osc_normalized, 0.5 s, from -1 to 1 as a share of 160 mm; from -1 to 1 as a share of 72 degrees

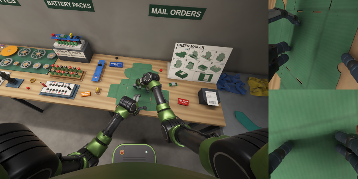R 590 -59 21, 13 -5 -99, -26 -97 2, 74, tips 0 -46 146, 12 45 147, -12 46 146. L 455 -32 54, 67 -29 -69, -73 -6 -68, 91, tips 0 58 145, 12 -50 147, -12 -50 147. Base. Head 0 60. Camera 92 0 878, 50 0 -87, 0 -100 0

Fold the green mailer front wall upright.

[0.003, -0.001, -0.002, 0.000, 0.000, 0.000, -0.25, 0.000, -0.008, -0.004, 0.000, 0.000, 0.000, 0.000, 0.000, 0.000, 0.007, -0.005, 0.044, 0.000, 0.000, 0.000, -0.20, 0.000, -0.041, -0.003, 0.000, 0.000, 0.000, 0.000, 0.000, 0.000, 0.000, 0.000, 0.000, 0.000, 0.000]
